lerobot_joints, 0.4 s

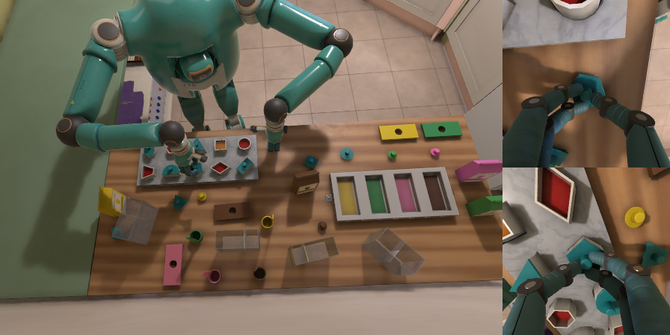R joints 88 52 -65 108 -96 92 -70, 455 -111 917, 4 0 -100, 81 -58 3, 5, tips 0 -13 144, 12 12 146, -12 5 145. L joints 81 64 -66 112 -95 87 -137, 443 198 878, -1 0 -100, -93 37 1, 4, tips 0 14 145, 12 -12 147, -12 -4 145. Torso joints 454. Base. Camera 875 36 1841, -36 5 -93, 29 96 -6
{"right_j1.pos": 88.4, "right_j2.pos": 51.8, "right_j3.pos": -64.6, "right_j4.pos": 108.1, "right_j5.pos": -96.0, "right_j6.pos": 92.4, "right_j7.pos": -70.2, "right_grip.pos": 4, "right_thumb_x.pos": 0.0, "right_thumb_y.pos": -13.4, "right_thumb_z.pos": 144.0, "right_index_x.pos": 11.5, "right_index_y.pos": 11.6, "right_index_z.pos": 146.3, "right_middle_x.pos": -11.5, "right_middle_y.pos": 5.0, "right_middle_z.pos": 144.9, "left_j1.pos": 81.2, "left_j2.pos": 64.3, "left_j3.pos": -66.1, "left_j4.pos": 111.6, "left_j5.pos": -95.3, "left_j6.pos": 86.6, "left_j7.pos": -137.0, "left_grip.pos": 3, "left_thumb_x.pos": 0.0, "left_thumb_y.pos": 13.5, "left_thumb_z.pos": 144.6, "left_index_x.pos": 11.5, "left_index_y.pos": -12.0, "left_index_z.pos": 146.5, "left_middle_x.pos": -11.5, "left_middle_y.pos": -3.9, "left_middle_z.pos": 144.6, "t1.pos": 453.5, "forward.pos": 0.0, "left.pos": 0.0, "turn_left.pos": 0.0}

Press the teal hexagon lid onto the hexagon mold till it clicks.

{"right_j1.pos": 88.7, "right_j2.pos": 52.0, "right_j3.pos": -64.5, "right_j4.pos": 108.3, "right_j5.pos": -95.7, "right_j6.pos": 92.8, "right_j7.pos": -70.0, "right_grip.pos": 13, "right_thumb_x.pos": 0.0, "right_thumb_y.pos": -20.6, "right_thumb_z.pos": 144.3, "right_index_x.pos": 11.5, "right_index_y.pos": 19.0, "right_index_z.pos": 146.5, "right_middle_x.pos": -11.5, "right_middle_y.pos": 13.6, "right_middle_z.pos": 145.3, "left_j1.pos": 83.8, "left_j2.pos": 65.0, "left_j3.pos": -64.4, "left_j4.pos": 112.4, "left_j5.pos": -92.3, "left_j6.pos": 89.3, "left_j7.pos": -136.3, "left_grip.pos": 0, "left_thumb_x.pos": 0.0, "left_thumb_y.pos": 10.3, "left_thumb_z.pos": 143.4, "left_index_x.pos": 11.5, "left_index_y.pos": -8.0, "left_index_z.pos": 145.2, "left_middle_x.pos": -11.5, "left_middle_y.pos": -3.8, "left_middle_z.pos": 144.5, "t1.pos": 453.7, "forward.pos": 0.0, "left.pos": 0.0, "turn_left.pos": 0.0}
